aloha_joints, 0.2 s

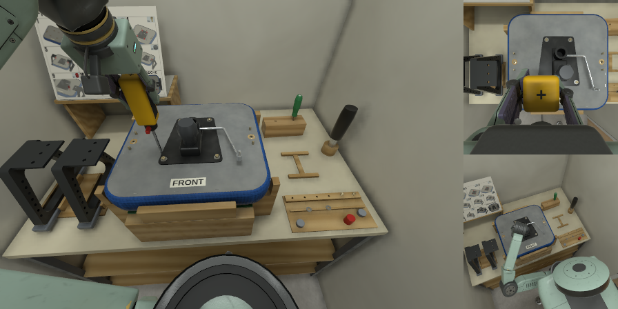R joints -87 105 45 113 71 102 145, 610 160 1121, 43 -1 -90, -1 -100 0, 41. Torso joints 599. Base. Head -4 47. Camera 236 -6 1328, 68 -5 -73, -7 -100 0
[-1.525, 1.837, 0.788, 1.966, 1.230, 1.775, 2.529, 0.34, 0.599, 0.000, 0.000, 0.000, -0.069, 0.820]

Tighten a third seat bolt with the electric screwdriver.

[-1.558, 1.839, 0.813, 1.998, 1.222, 1.734, 2.533, 0.27, 0.598, 0.000, 0.000, 0.000, -0.070, 0.819]
